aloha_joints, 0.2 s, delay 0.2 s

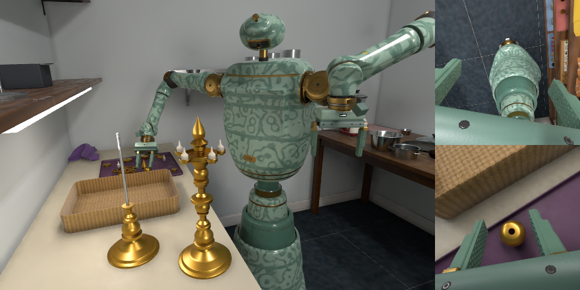R joints 10 99 -62 98 7 32 -141, 336 -489 68, 54 46 -71, 64 -77 0, 53. L joints 25 124 -21 144 134 -78 94, 256 365 284, -1 -1 -100, 57 -82 0, 110. Torso joints 356. Base. Camera 1003 593 523, -71 -64 -28, -66 75 -3
[0.442, 2.159, -0.364, 2.513, 2.338, -1.366, 1.648, 1.00, 0.176, 1.723, -1.082, 1.702, 0.119, 0.564, -2.466, 0.48, 0.356, 0.000, 0.000, 0.000]

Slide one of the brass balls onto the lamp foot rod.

[0.443, 2.159, -0.365, 2.513, 2.338, -1.366, 1.647, 1.00, 0.162, 1.602, -1.074, 1.593, 0.066, 0.568, -2.469, 0.48, 0.356, 0.000, 0.000, 0.000]
